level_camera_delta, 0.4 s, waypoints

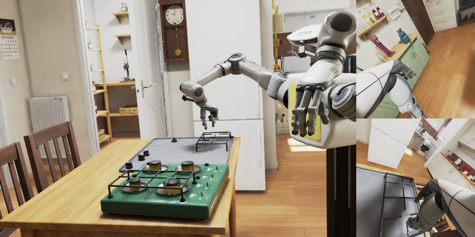R 139 406 1942, 1 100 0, 74 0 67, 27, tips 14 21 134, 16 80 135, 7 47 80, -11 44 71. L 293 187 828, 0 100 1, 69 0 72, 104, tips 9 10 133, 25 -112 135, 6 -113 135, -11 -113 131. Base. Camera 539, -1 18 98, 100 8 0

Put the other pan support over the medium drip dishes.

R525547563501528501501t500500500i500500500m500500499r500500499 L500500500500500500500 B500500500
